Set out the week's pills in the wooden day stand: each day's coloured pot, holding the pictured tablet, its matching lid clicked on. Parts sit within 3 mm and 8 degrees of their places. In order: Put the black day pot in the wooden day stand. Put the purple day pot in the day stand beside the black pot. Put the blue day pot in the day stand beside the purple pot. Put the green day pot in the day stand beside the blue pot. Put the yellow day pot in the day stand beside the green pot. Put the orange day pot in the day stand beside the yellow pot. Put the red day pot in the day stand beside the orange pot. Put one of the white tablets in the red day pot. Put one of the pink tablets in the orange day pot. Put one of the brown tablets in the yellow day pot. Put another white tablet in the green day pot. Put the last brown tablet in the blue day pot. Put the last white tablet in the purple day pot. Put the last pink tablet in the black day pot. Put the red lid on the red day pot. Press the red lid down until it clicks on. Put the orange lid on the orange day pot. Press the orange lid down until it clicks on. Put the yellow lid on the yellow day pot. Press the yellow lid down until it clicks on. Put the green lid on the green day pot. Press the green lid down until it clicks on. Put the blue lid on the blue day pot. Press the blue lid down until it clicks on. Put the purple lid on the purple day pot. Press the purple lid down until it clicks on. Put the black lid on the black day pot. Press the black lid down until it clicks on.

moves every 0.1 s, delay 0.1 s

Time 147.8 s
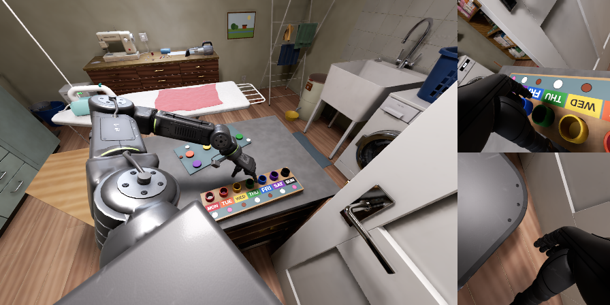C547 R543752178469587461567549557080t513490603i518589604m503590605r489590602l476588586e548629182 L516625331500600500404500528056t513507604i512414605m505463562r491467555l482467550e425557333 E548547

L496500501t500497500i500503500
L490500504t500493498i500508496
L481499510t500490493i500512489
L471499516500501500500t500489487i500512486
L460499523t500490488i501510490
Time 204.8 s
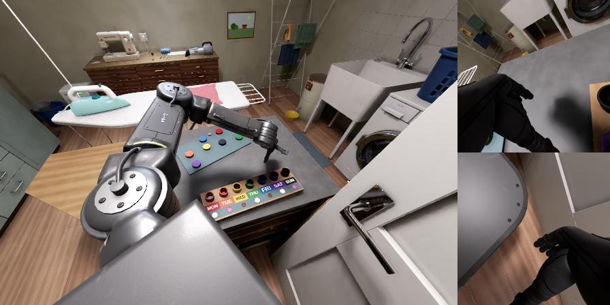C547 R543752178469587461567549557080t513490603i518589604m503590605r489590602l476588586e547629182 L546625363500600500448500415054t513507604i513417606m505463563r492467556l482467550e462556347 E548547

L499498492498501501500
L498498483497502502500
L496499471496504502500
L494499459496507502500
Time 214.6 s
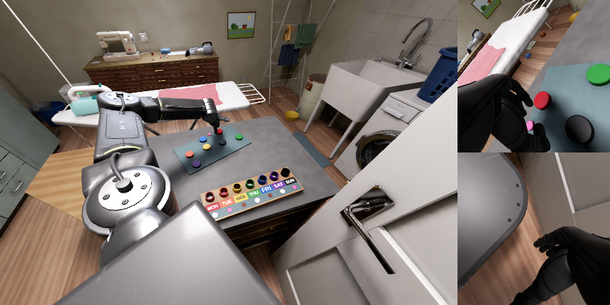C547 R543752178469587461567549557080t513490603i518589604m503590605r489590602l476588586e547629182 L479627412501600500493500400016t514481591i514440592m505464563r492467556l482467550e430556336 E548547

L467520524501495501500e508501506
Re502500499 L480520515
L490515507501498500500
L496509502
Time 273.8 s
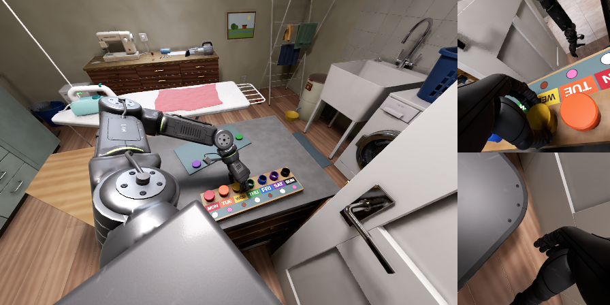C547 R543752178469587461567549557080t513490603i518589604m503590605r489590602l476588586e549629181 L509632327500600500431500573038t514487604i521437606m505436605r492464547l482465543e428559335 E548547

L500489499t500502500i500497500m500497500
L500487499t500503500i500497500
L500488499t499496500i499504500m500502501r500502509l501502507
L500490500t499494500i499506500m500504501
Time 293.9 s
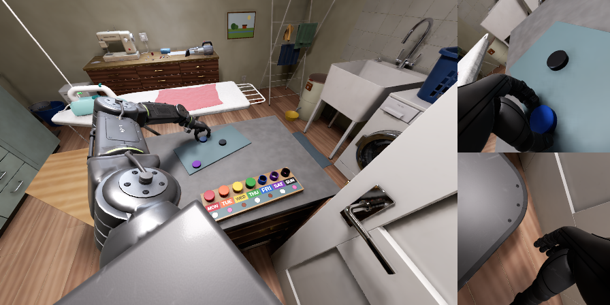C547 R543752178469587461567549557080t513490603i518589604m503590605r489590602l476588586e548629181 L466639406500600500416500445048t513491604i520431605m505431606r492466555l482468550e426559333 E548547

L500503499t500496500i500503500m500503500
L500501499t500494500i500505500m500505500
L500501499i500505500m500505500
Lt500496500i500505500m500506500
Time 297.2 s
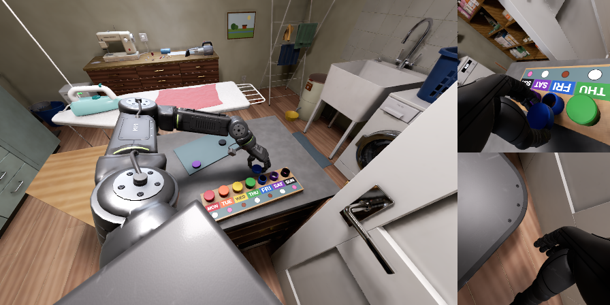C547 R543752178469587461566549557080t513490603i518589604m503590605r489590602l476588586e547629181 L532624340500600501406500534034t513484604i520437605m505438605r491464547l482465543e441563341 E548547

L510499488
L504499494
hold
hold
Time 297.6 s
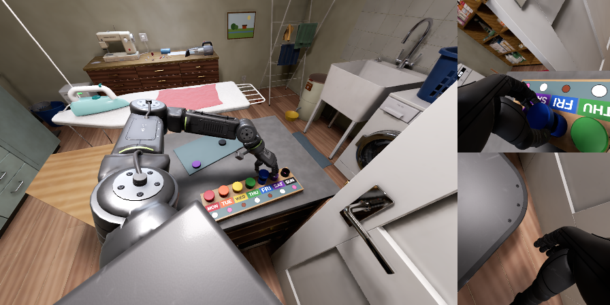C547 R543752178469587461566549557080t513490603i518589604m503590605r489590602l476588586e547629182 L536624337500600500407500537034t513484604i520437605m505438605r491464547l482465543e443564342 E548547

hold
L500505499
L500510499
L499514499
L499514499
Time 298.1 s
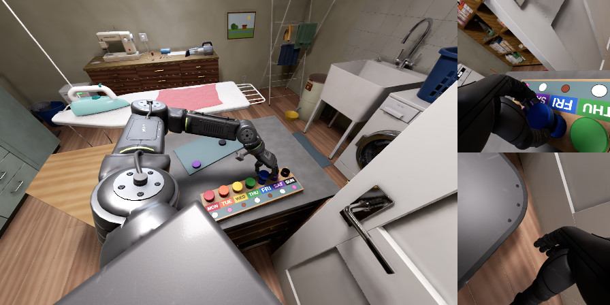C547 R543752178469587461566549557080t513490603i518589604m503590605r489590602l476588586e547629182 L536627337500600500407500537034t513484604i520437605m505438605r491464547l482465543e444565342 E548547

L499512499
L500510499
L500508499
L500506499
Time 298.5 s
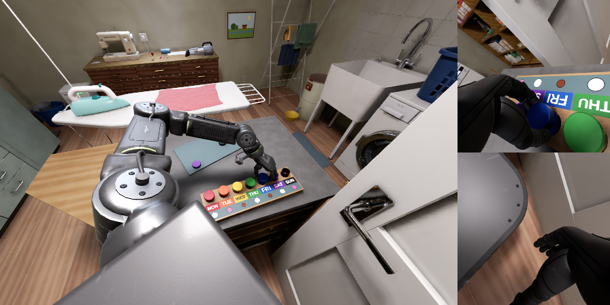C547 R543752178469587461567549557080t513490603i518589604m503590605r489590602l476588586e547629182 L536631337500600500407500537034t513484604i520437605m505438605r491464547l482465543e445567342 E548547

hold
hold
L500501499501500500500
hold
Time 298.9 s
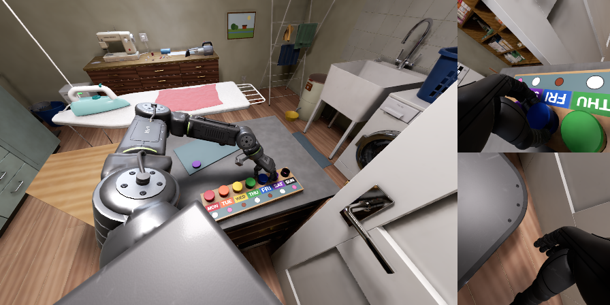C547 R543752178469587461567549557080t513490603i518589604m503590605r489590602l476588586e547629182 L536632337500600500407500537034t513484604i520437605m505438605r491464547l482465543e445567342 E548547

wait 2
Lt500491498i500505499m500504499
L500500499t500501500i500501500m500501500
L500499499i500499500m500499500
L499498499t500501500i500498500m500498500
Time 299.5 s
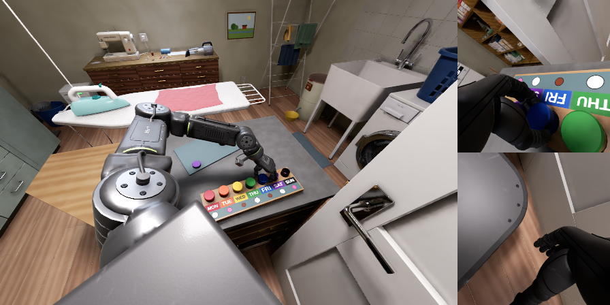C547 R543752178469587461566549557080t513490603i518589604m503590605r489590602l476588586e547629182 L536632337500600501407500537037t513487604i520437605m505437605r491464547l482465543e445567342 E548547

L499494499t500501500i500497500m500497500
L499489499t500502500i500497500m500497500
L500487499
L500487499t500497500i500503500m500503500r500502508l501502507
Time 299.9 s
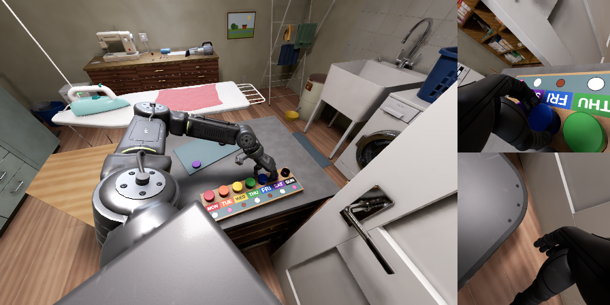C547 R543752178469587461566549557080t513490603i518589604m503590605r489590602l476588586e547629181 L536629337500600501407500537042t512488604i520434605m505434605r491464547l482465543e444566342 E548547

L500490499t500494500i500505500m500505500
L499492499m500505500l500501506
L499494499t500496500i500505500m500505500
Lt500496500i500504500m500505500
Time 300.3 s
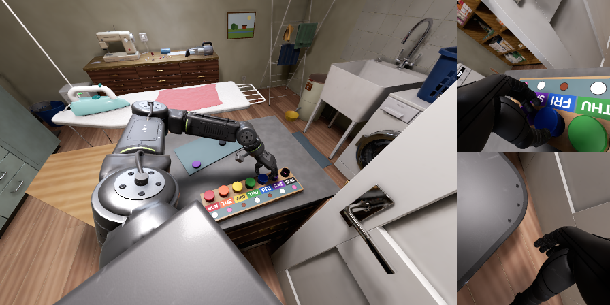C547 R543752178469587461566549557080t513490603i518589604m503590605r489590602l476588586e547629181 L536626337500600501407500537031t513483604i520439605m505439605r491466555l482467550e443565342 E548547

Li500504500m500505500
L500501499t500497500i500504500m500505500
L500503499t500497500i500504500m500505500
L500504498t500496500i500504500m500505500
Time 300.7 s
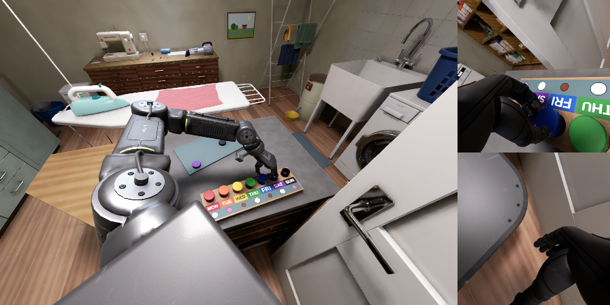C547 R543752178469587461566549557080t513490603i518589604m503590605r489590602l476588586e547629182 L536627337500600501407500537021t513479604i520445605m505447605r491466555l482467550e444565342 E548547

L499504499t500496500i500504500m500505500
L499504499t500496500i500504500m500505500
L500505499t500496500i500504500m500505500
L500506499t500496500i500505500m500505500
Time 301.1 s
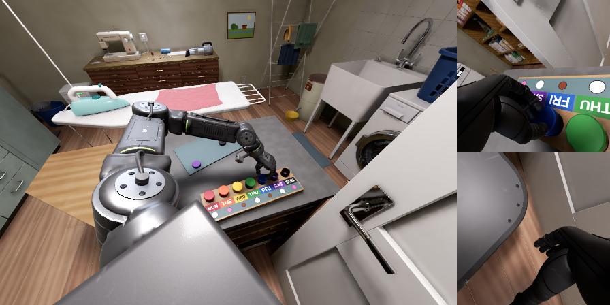C547 R543752178469587461567549557080t513490603i518589604m503590605r489590602l476588586e547629182 L536629337500600500407500537010t513474604i520450605m505453605r491466555l482467550e444566342 E548547

L500506499t500496500i500505500m500505500
L499506499t500496500i500505500m500505500
L499508499t500495500i500505500
L499509499t500495500i500505500e502499501
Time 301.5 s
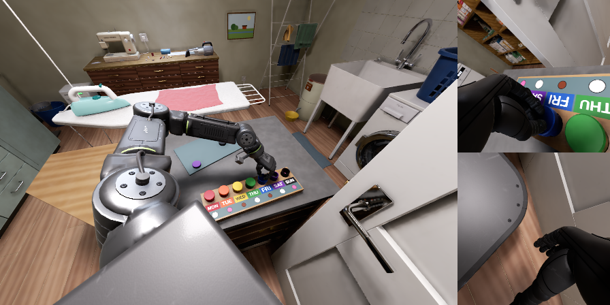C547 R543752178469587461567549557080t513490603i518589604m503590605r489590602l476588586e548629182 L536629337501600501407500537001t513471604i520455605m505459605r491466555l482467550e444566342 E548547

L499510500t500495500
L499511500t500496500
L499512500t499497500
L499513500t500498499i499502499m500501499
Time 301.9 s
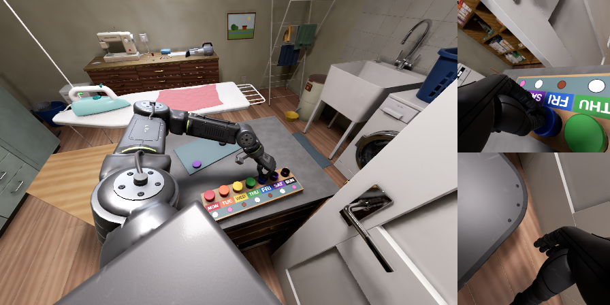C547 R543752179469587462567548557080t513490603i518589604m503590605r489590602l476588586e548629183 L536629337501600501407500537000t513466604i520459605m505458605r491466555l482467550e445566343 E548547

Lt500491496i498505498m500505497r500500498l500500498
L499514500t501485494i497508497m499508496l501500498
Lt502483493r500500497
L499514501t502483493i498508496l501499498
L501501502r500500498l501500498
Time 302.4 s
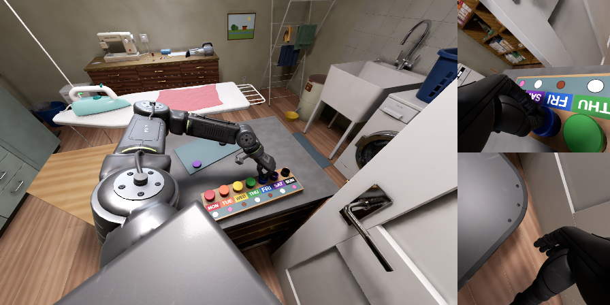C547 R543752179469587462567548557080t513490603i518589604m503590605r489590602l476588586e548629183 L536629337501600501407500537000t513465603i519459605m504462604r491466552l482467548e445566343 E548547

Lr500500498l500500498
L501501501500500500500r500500498l500500498
L500501500r500500498
Li497507497r500499498l500500498
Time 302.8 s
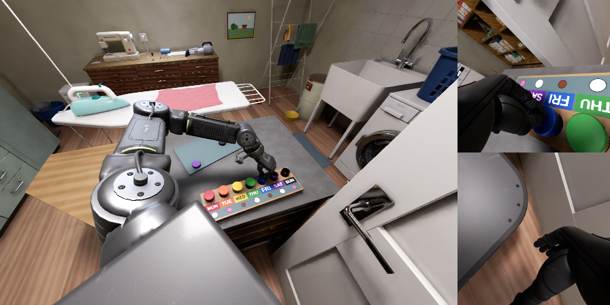C547 R543752178469587461566549557080t513490603i518589604m503590605r489590602l476588586e548629182 L536629337500600501407500537000t512462603i520460604m503462604r492466550l482467545e445565342 E548547

L500500499r500499498l500499498
L500494499t501492497i498505498m501503498r500499498
L500488500t501501501i499501500m502499501r500499498l500499498
L500483499t500501500i500501500m501498501r500499499l500499500
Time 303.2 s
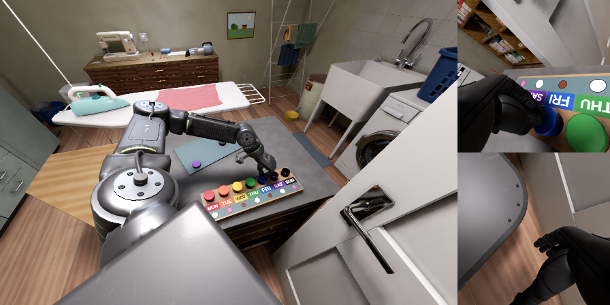C547 R543752178469587461566549557080t513490603i518589604m503590605r489590602l476588586e547629181 L536627337500600501407500537000t513464604i520458606m505461605r492465547l482466543e444565342 E548547

L499483499r500499501l500500501
L499488499r500500502l501501502
Lr500501502l501501502
Lr500501502
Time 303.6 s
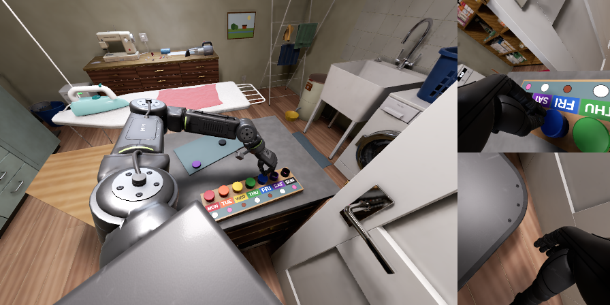C547 R543752178469587461567549557080t513490603i518589604m503590605r489590602l476588586e547629182 L536623337500600501407500537000t513465603i521458605m505460605r492465549l482466545e443564342 E548547

L500499498l500500501
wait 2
L497499500t499501500i500499500m500497500r500500501l500500501
L492499502500499500500t499512502i502487503m501486502r500500502l501501502
L482499505500498500500t499523501i500476501m501474501r500502503l501501503
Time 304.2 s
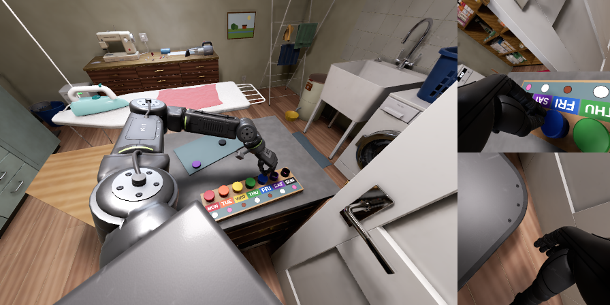C547 R543752178469587461566549557080t513490603i518589604m503590605r489590602l476588586e547629182 L535623337500600501407500537000t512467604i521457606m505456605r492465551l482467546e442563342 E548547

L471500509500496500500t500524500i500476500m500479500r500502503
L458500514500494500500i499483498m500484499r500501502
L446500518499492500500i499491498l500500501
L438499520499490500500r500499501l500500501
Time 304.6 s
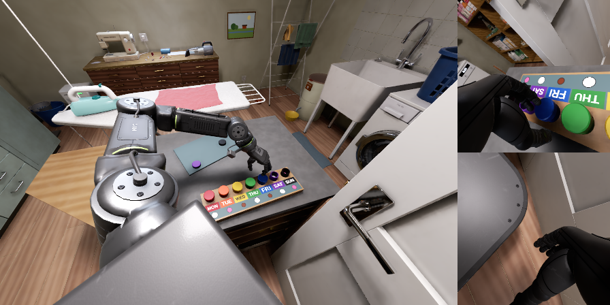C547 R543752178469587461567549557080t513490603i518589604m503590605r489590602l476588586e547629181 L525623341501600501405500532044t512490604i521433606m505433605r492467554l482467549e431559337 E548547

L435499521500489501500l500500501
L434499522500488501500r500499501
L434500522500488501500t500500501
L433500522500487500500e467480466
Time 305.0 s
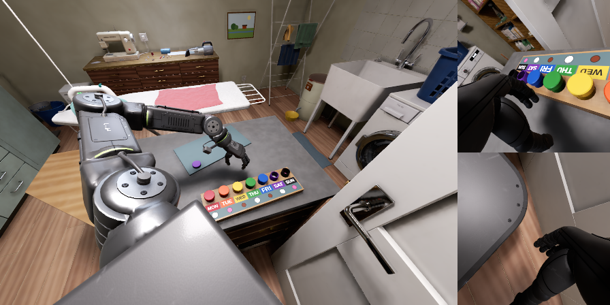C547 R543752178469587461567549557080t513490603i518589604m503590605r489590602l476588586e548629182 L500623350501600500401501517048t512492604i520431605m505431605r492466555l482467550e416551326 E548547

L433500522500487500500e471484467
L434502521500488501500e475489469
L436507521500489501500
L443513518500491501500
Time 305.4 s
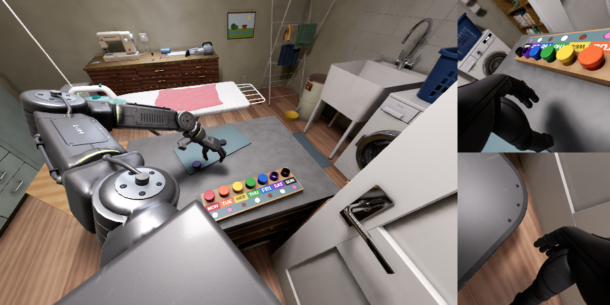C547 R543752178469587461567549557080t513490603i518589604m503590605r489590602l476588586e547629182 L476624358501600500400501502048t512491605i520431605m505431605r492466555l482467550e407546315 E548547

L453519515500493501500
L468521510500495501500
L482519506500496501500
L493512502
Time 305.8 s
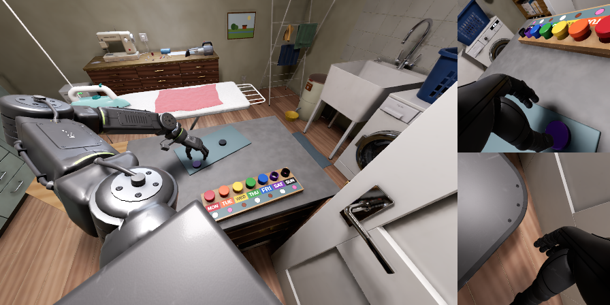C547 R543752178469587461567549557080t513490603i518589604m503590605r489590602l476588586e547629182 L464630362501600500400501496048t512491605i520431605m505431605r492466555l482467550e405547312 E548547

L498506500
hold
hold
hold
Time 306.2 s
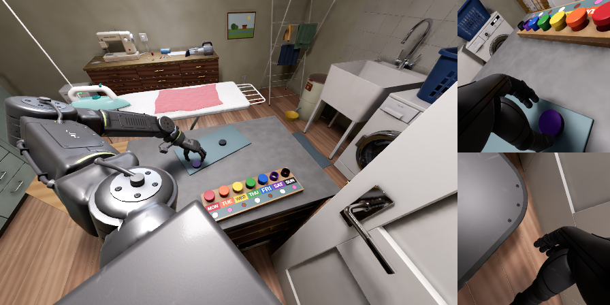C547 R543752178469587461567549557080t513490603i518589604m503590605r489590602l476588586e547629182 L463633362500600500400500494048t512491605i520431605m505431605r492466555l482467550e406548313 E548547

hold
hold
L501499500
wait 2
L501501499
L501505499
L500510499
L500514499
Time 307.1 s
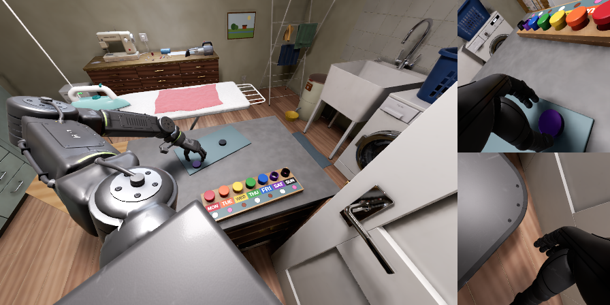C547 R543752178469587461567549557080t513490603i518589604m503590605r489590602l476588586e547629182 L463634362500600500400500494048t512491605i520431605m505431605r492466555l482467550e406548314 E548547

L500516499
L500513499
L500510499
L500506499
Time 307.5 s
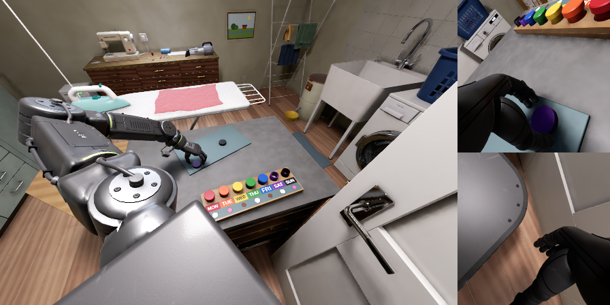C547 R543752178469587461567549557080t513490603i518589604m503590605r489590602l476588586e547629182 L463639362500600500400500494048t512491605i520431605m505431605r492466555l482467550e407550315 E548547

Lt500498500i500503500m500503500
L501501499t500493500i500505500m500505500
L501501499t500490500i500505500m500505500
Lt500496500i500505500m500505500
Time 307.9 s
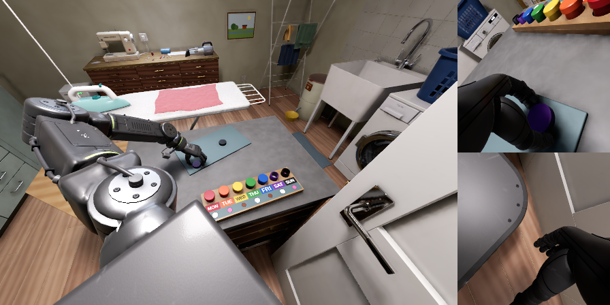C547 R543752178469587461567549557080t513490603i518589604m503590605r489590602l476588586e547629182 L463641362500600500400500494039t512486605i520435605m505435605r492466555l482467550e408551316 E548547

Lt500500499i500505500m500505500
Lt501496499i500501500m500502499
Lt501487498i499502500m500503499r500500498l500500499
Lt502479496i499505499m500505498l500500498
